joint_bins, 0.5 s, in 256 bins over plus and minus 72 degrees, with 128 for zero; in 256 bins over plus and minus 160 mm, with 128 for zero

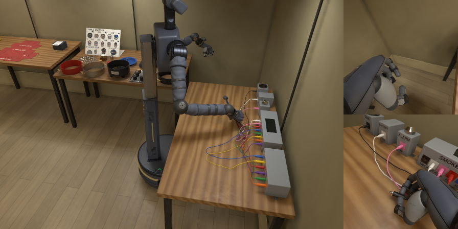R joints -10 44 0 93 74 -47 -6, 453 -352 873, -3 44 -90, 100 6 0, 0, tips 18 35 106, 19 55 108, 7 45 63, -10 42 56, -22 42 51. L joints -11 35 17 128 35 -78 42, 441 350 1024, 14 -31 -94, -91 -42 0, 12, tips 17 -27 107, 17 -66 108, 6 -44 74, -10 -40 66, -21 -39 60. Torso joints 832. Base. Camera -182 -1757 2032, 11 79 -60, 99 -14 -1

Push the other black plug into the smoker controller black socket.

129 127 127 128 125 128 132 1 128 128 128 128 128 128 128 128 128 128 128 128 128 128 128 128 128 128 128 128 128 128 33 128 128 128 128 128 128 128 128 128 128 128 128 128 128 128 128 128 128 128
